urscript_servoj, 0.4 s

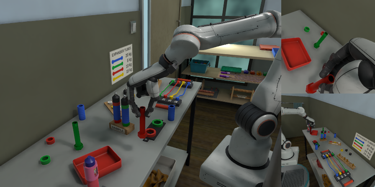R joints -52 -22 121 -39 58 25, 371 322 194, 1 1 -100, 93 37 1, 12, tips 22 47 176, 34 79 178, 9 83 178, -14 58 81, -31 58 73. Torso joints 347. Base. Camera -73 828 567, 61 -68 -41, -75 -66 -1
servoj([-0.9095, -0.3836, 2.1122, -0.6784, 1.0118, 0.4417])
rq_move(232)
set_thumb([0.022, 0.047, 0.176])
set_index([0.034, 0.079, 0.178])
set_middle([0.009, 0.083, 0.178])
set_ring([-0.014, 0.058, 0.081])
set_little([-0.031, 0.058, 0.073])
set_torso([0.347])
set_base([0.000, 0.000, 0.0000])

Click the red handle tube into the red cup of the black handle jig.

servoj([-0.8197, -0.3991, 2.1216, -0.8310, 1.1563, 0.6175])
rq_move(255)
set_thumb([0.022, 0.057, 0.174])
set_index([0.033, 0.073, 0.176])
set_middle([0.009, 0.079, 0.176])
set_ring([-0.015, 0.060, 0.079])
set_little([-0.031, 0.059, 0.073])
set_base([0.000, 0.000, -0.0001])
